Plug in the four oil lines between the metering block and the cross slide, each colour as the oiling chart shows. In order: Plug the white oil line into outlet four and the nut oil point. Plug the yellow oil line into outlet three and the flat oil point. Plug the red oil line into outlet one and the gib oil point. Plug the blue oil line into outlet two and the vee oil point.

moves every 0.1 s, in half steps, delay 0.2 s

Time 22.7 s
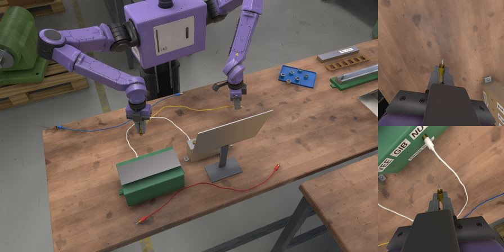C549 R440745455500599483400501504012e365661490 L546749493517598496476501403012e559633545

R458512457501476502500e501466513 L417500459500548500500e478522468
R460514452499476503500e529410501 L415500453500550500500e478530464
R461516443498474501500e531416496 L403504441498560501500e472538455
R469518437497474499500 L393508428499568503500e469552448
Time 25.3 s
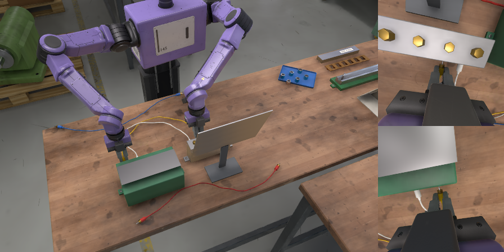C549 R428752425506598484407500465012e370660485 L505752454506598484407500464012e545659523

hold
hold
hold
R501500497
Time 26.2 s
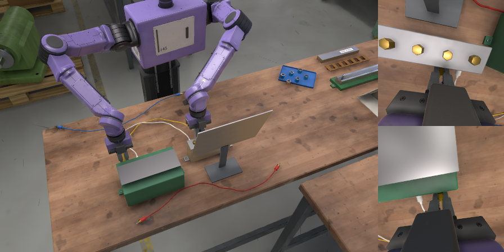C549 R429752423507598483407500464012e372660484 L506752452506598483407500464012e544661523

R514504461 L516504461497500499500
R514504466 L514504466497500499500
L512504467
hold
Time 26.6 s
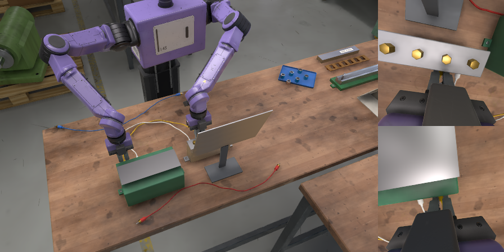C549 R430752421506598484406500465012e375659481 L506752450507598484406500465012e543663522

R511504469 L513504469
hold
R512504471 L512504471
R506502484497500497500e486508508 L506502484496500500500e510494502
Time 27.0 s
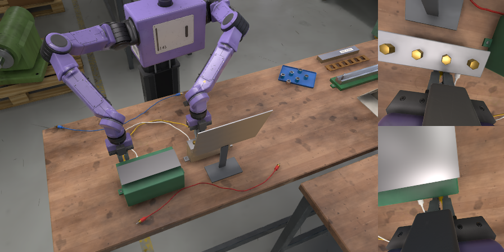C549 R430752421506599484406500465012e376659481 L506752450506599484406500465012e543663522

R501500497497500499500e475508517 L501500497498500501500
R498500501 L500498500
hold
hold
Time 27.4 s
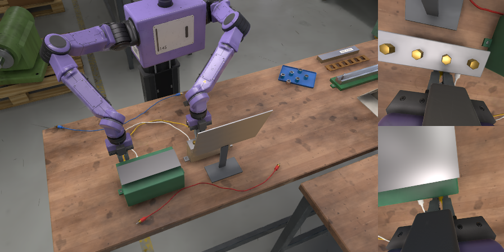C549 R430752421506599484406500465012e373659482 L506752450506598484406500465012e545662522

R502500499
hold
R500500500500500500522 L502498499500500500522
R500500500
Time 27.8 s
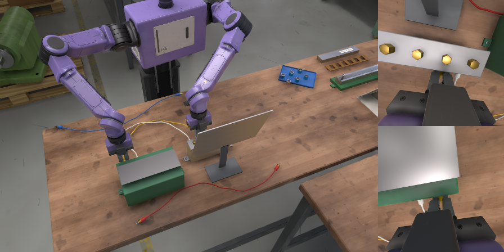C549 R430752421506598483406500465012e373660483 L506752450506598483406500465012e545662523

hold
hold
R501498502 L499498503
R501492502 L497480508
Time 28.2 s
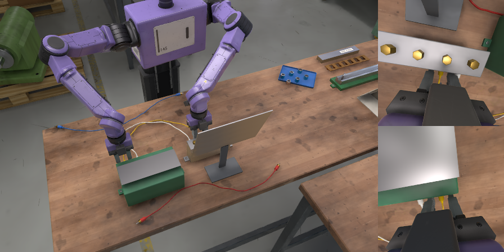C549 R429752421506598483406500465034e373660483 L506752450506598484406500465034e545662523

R500482504 L500460520
R498470510 L513440547
R494462518 L533434577500498500500
R496456526 L559442599502494499500e574418567
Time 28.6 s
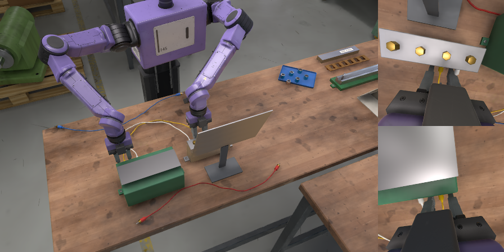C549 R429750422506598483406500465034e372659484 L506747453506598483406500465034e547656525

R498454536500502500500 L583454608503490501500e585428577
R503456544503506501500e473500529 L603468611505484502500e591442587
R511460552504512500500e482494525 L616476610505478502500e591450598
R524464562505516502500e494478518 L625480610505472502500e588460606
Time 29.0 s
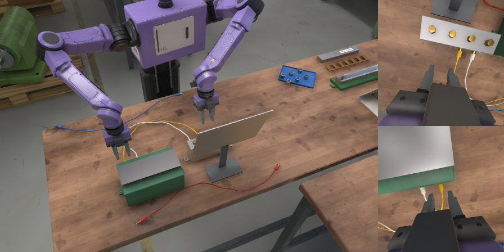C549 R429742427506598483406500466034e367659489 L518738470506598484408499460034e560643537

R537466567505520502500e508462509 L628480609505470502500e585468614
R549468569505520502500e522452501 L630480608505470502500e581478620
R555468564507520501500e533446497 L633480604505472502500e575490627
R556470556507518501500e540446492 L634482602505472502500e569502633
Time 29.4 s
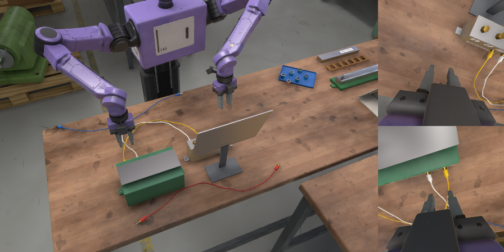C549 R434736438504599485403500476034e367654491 L540734488507599487416499446034e575637556

R556472550507518501500e544448492 L633482600505472502500e561514639
R553476543504516500500 L633482598507472501500e553524640
R549478538504514500500 L631480594507472501500e543534638
R544480531504512500500 L622482588507474501500e533540625
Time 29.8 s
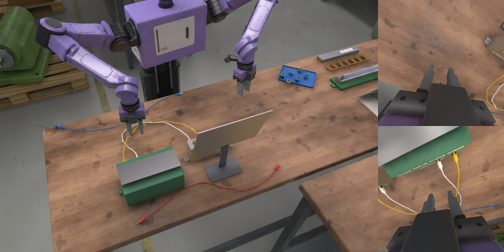C549 R444731447502599489401500487034e374645490 L562731505507599490426498433034e587639580

R540482527504512500500 L608484576505478502500e523542610
R534484523504510500500 L589488562504482500500e512538586
R527486519502508499500 L570490548504486500500e508532564
R518492512 L544494531504490498500
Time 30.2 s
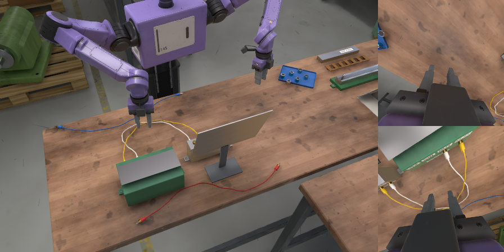C549 R451728452500600491400500495034e381639489 L583727519506600493436499423034e592646600

R509496505
hold
hold
L502500499
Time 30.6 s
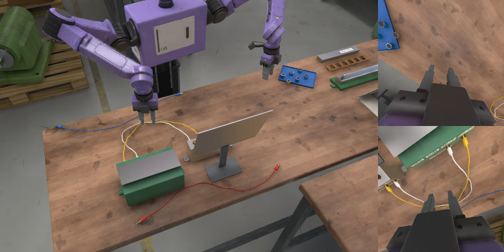C549 R453727454501600491400500496034e383637489 L587727522507600494439500421034e592649605

hold
hold
B504500497
B516500489
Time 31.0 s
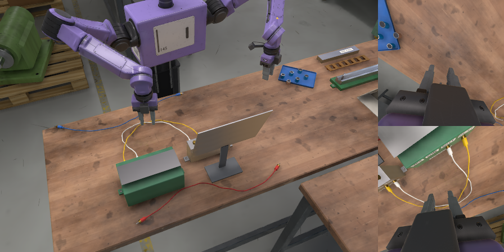C549 R453727453501600491400500496034e383638489 L587727522507600495439500421034e592648605

B533499478
B547499468
R503508486503502501500 L503506486 B554498464
B553498466
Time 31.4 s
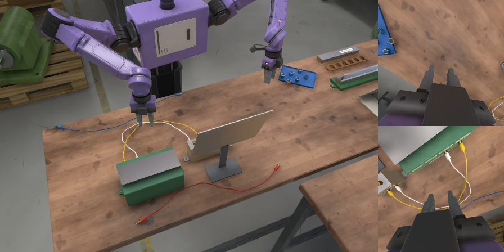C549 R451726446500600490400500501034e383637483 L588726507507600494435500424034e598648589

B544499471
B528500483
R498494512
L499496513
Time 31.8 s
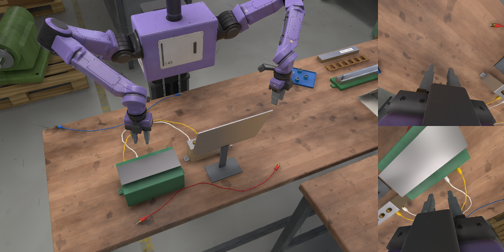C549 R448728428499600492400500510034e383637474 L590728479506600495429501430034e606648562

hold
hold
R500502496
hold
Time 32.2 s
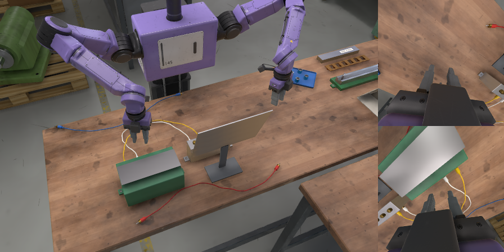C549 R448727430499600491400500510034e383637474 L590727481506600493429500430034e606648561

hold
hold
R494492485500504500500 L504500490500490500500
R488488462498510501500 L512504471500478500500
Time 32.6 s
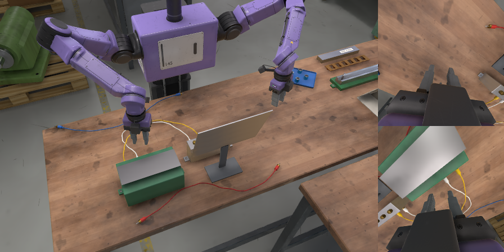C549 R448727429499600491400500510034e383637474 L590727480506600494429500430034e606648561

R478480427498520501500 L522508445500462500500
R471472401498526501500e521498483 L528512427500448500500e480468417
R468464379498534501500e531500472 L532516412500438500500e472472399
R468462364497536503500e545502462 L532520406500432500500e468480388
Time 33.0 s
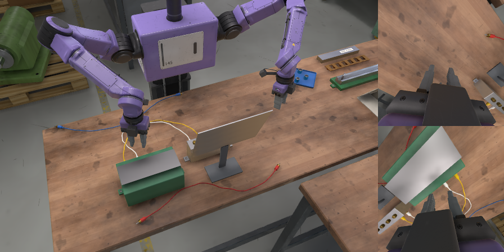C549 R445724420498600491402500519034e385637473 L593728473507600495443500418034e603643552

R472464356495538504500e560504453 L530524401497428499500e462488384
R476468352494538502500e572510444 L527526400497428499500e460500385
R482480349494540502500e581524435 L520530398497428499500e456512386
R488494349494540502500e593540428 L512532399498428501500e454524385
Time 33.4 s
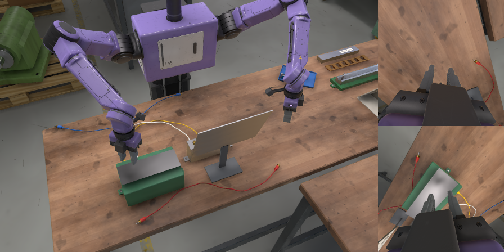C549 R440718396494599490408499540034e394638465 L598732457509600499481501402034e597641533

R498524356494540502500e602564422 L499534400498426501500e448534387
R508556371494538502500e606584423 L488536401497426499500e444542393
R523594406494538502500e596592435 L473538405497428499500e440548399
R535618444494538502500e579588451 L460540411499428498500e437554407
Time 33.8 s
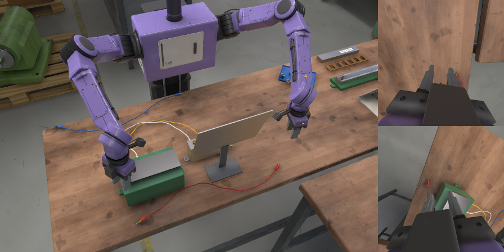C549 R438720372491599490420499561034e411647452 L599738440508600503523501403034e589646513

R543624484494536502500 L446542423499428498500
R543614510494532502500 L437544438497430499500
R539594520494526502500 L440544456497440499500
R534576523496522502500 L452542473497450499500
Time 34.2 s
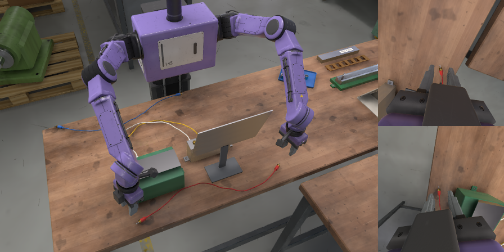C549 R445740365487599491435499576034e423660445 L590745426507600506561501421034e578655498

R522556517 L470536485498468501500
R514542512500508500500 L484530494500482500500
R506524504 L495518498
L497508499500498500500
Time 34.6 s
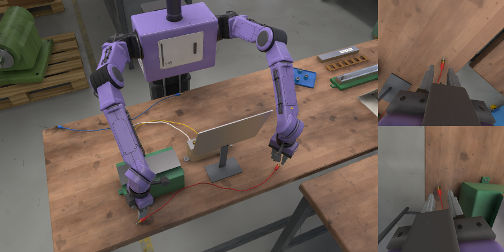C549 R449751368485598491443499582034e427663444 L584752422505600507578500437034e572660493

hold
hold
hold
hold
hold
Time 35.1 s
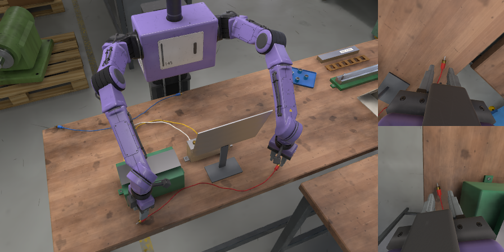C549 R450752368486599491443499582034e428664444 L583753422505600507578500438034e572661493

R503514497 L503514497
R506530493498500501500 L505530491
R508548492 L507548491
R508554492 L507554491
R505548496 L505548496
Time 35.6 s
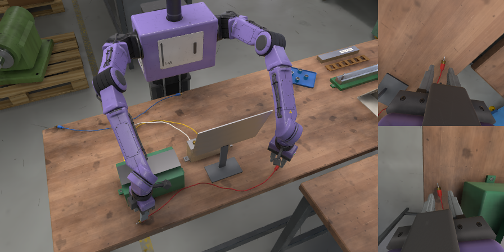C549 R450756367485598490443500582034e429668444 L584757421505600507578500438034e571665492

R502534499499500498500 L501536497
R500518500 L500520500
hold
hold
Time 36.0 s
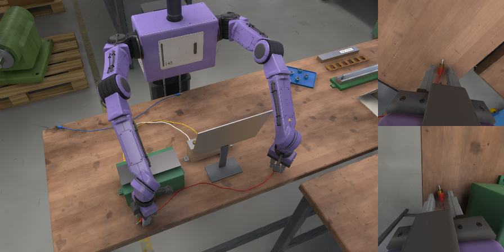C549 R451763367486598490443500582034e431673443 L585764420505600507578500438034e571671490

R500500500
hold
R500500500500500500466 L500500500500500500466
hold
hold
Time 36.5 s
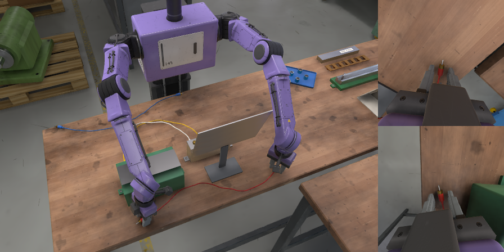C549 R451764367486598490443500582023e431673443 L585764420505600507578500438013e571671490

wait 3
R512482502 L512482502
R528464504 L526464504
R561440505 L558438508e531472522
R586424509 L582420513e540472527
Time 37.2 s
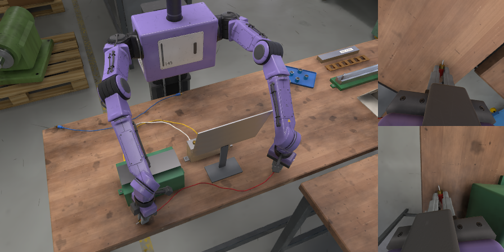C549 R452761367486599490443500582012e432672443 L586762420505600507578500438012e571670491

R597398509 L591394514e539464531
R587376506 L580374510e526456530
R562362504 L554360505e514448527
R536360502497500499500 L530358505498504496500e508442523
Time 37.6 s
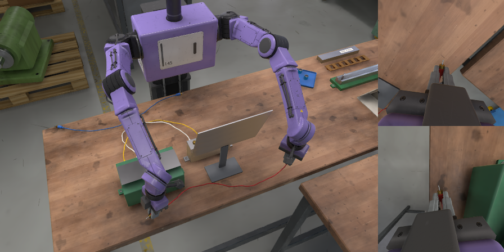C549 R466749368486598490443500582012e439666445 L598749422505600507578500438012e577663495

R516368502492498497500 L514368503495512493500
R507376501487496495500e474424522 L509376501491524489500
R505368502480496493500e462412529 L508370499487536484500
R505352502475494493500e457408538 L507354497481544480500
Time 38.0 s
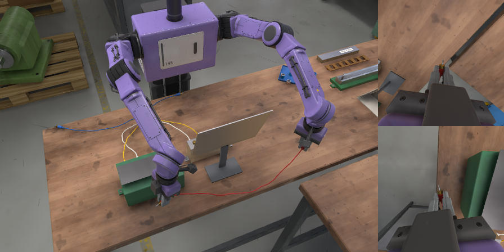C549 R472725368487598487443503582012e439655449 L604725422508600504576497435012e578653500

R502338504473494492500 L504340498479548476500
R499332507470494491500 L503334501477550477500
R497332508470494491500 L499334503479552476500e500430572
R498334510470494491500 L499334503479552476500e504444570
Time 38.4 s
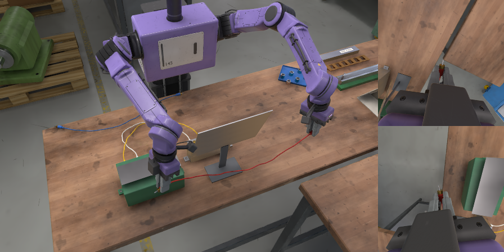C549 R473700368492596473441517579012e432639456 L605700422519598490556481419012e578637511

R496338510472494490500 L499338503480550478500e505456568
R497344512472494490500 L498344505480548478500e503462559
R495358513475494491500 L497360508481542482500e505470552
R495378513480494493500 L495378509484536483500e503478544
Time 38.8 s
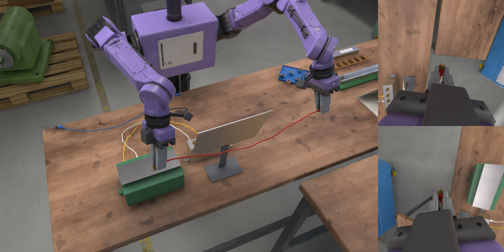C549 R472672370498590456439534572012e426628465 L605672422526592471526465410012e579629522

R495404513483496496500 L497404508487530486500
R497428508488498497500 L498428505489522489500
R500458504 L499456503493514494500
R500480500
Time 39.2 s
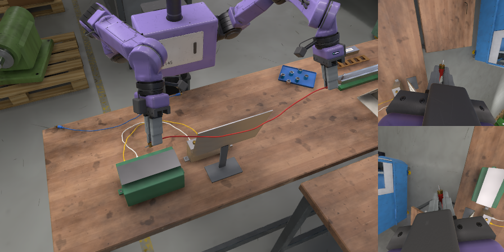C549 R471650373503583444439546565012e424623471 L604650424527586456500454411012e579625528

hold
hold
hold
hold
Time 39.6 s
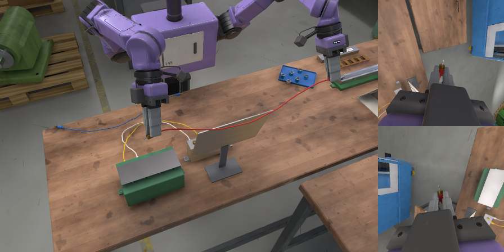C549 R471648373504582443439547564012e424622472 L604648424527585454497453412012e579625529

hold
L500500500
R497492503 L499492503
R492478508 L499478509
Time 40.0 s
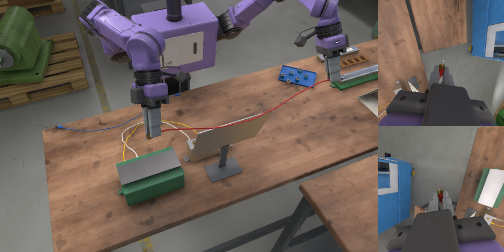C549 R471648373504582443439547564012e424622472 L604648424527585454497453412012e579625529

R488464512 L501466517
R485458515 L500460522
R487466514 L501466519
R492480508
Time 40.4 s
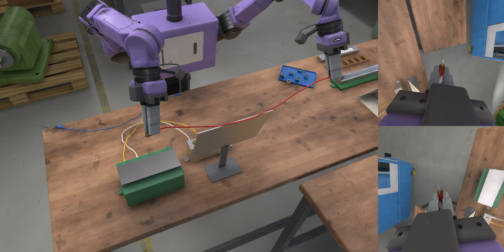C549 R470644374504582444439547564012e423621473 L604644425527585454497453412012e579624530

hold
hold
hold
hold
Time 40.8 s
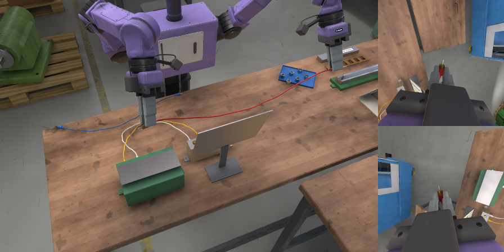C549 R469640375504582443439547564012e423621473 L604641427527585454497453412012e578623530

B498500501
B491500506
B478500515
L498496505 B464499528
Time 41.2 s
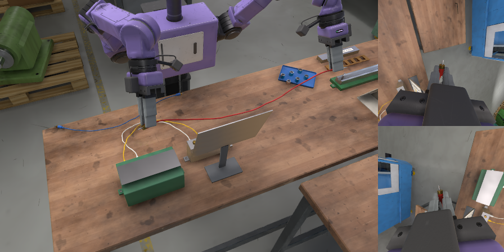C549 R469641375504582444439547564012e423621474 L604641427527585454497453412012e578623531

R499494513497498499500 L497492514 B451498541
L500490522 B442497548
B435496550
R500496504 B433496552
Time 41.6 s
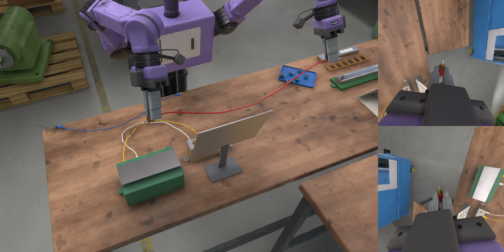C549 R477641392509582444434547558012e423621487 L607641455530585456505453412012e573623556

B434496550
B438496545
B445496540
B455497531
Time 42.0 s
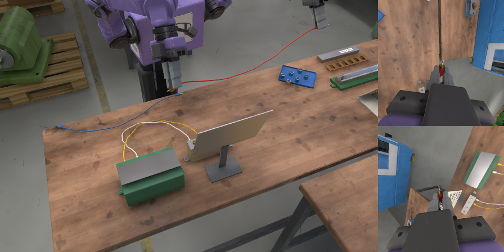C549 R487640416516582445427547550012e422621504 L610641494535585460515453413012e561623594

R501502497 L502502495 B468498520
R501504493 B483498509
R499506487 L502506484 B495498497
B501498481
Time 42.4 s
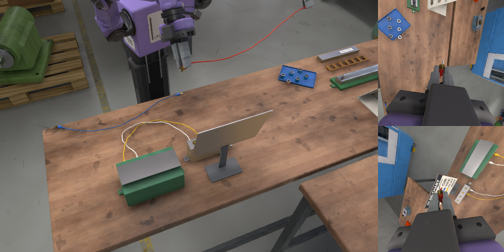C549 R492640434520582446423548543012e420621514 L607640522538584462522452415012e553623613

B501498463
R495502498e495504493 L496498495 B500498447
R489496505e495504493 B500498436
Re494502496 L488492503 B500498428
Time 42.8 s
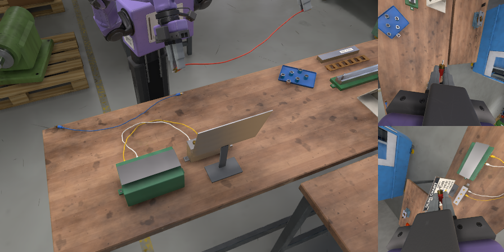C549 R482641429516582446426547549012e413621517 L603642510536585461517453413012e554624603

R493500499500502500500 B500498427
L500502496 B499498431
B500498441
B500498454
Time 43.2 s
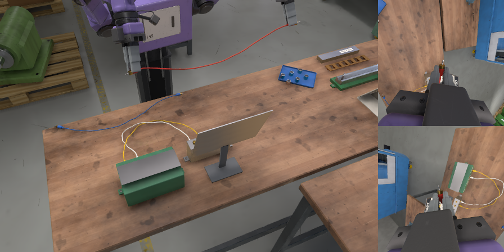C549 R441641427504582443439547564012e395621525 L577641479527585454497453412012e551623582

R502496506 L502498506 B500498471
R503498503 L504500505
R507498501 L509500505
R509498501
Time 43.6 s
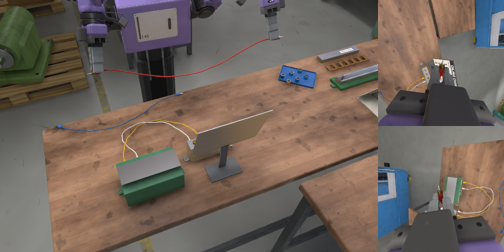C549 R425641429499582443446547569012e388621531 L565641467522585452489453412012e549623573

hold
R500500500500498500500
hold
hold
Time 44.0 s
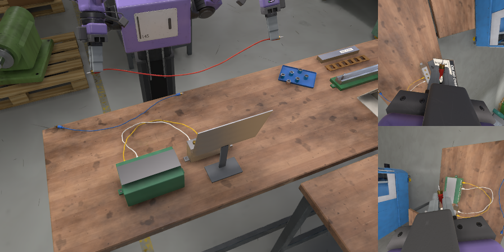C549 R427641429498582443445547569012e389621531 L567641468522585452489453412012e549624573

hold
hold
B500500500
hold
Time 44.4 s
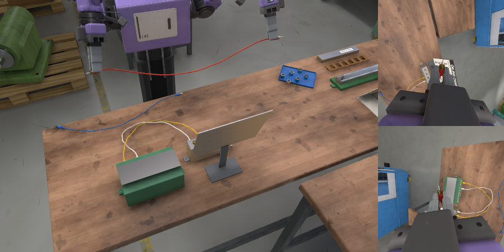C549 R426641429499582443445547569012e389621531 L566641468522585452489453412012e549624573

hold
hold
R501514513 L488510512
R506528524 L476522525
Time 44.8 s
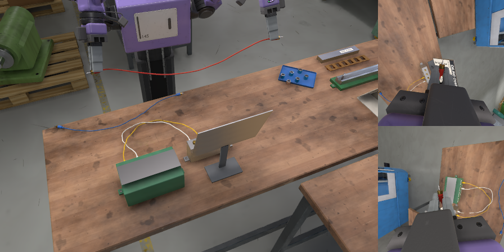C549 R426641429499582443445547569012e389621531 L566641468522585452489453412012e549624573

R506546534501494502500 L463538540502506499500
R507556543503488503500 L451550549506512500500
R508580551508476508500 L439574556512522497500
R514604555509466511500e444504517 L429598558516532496500e535508552
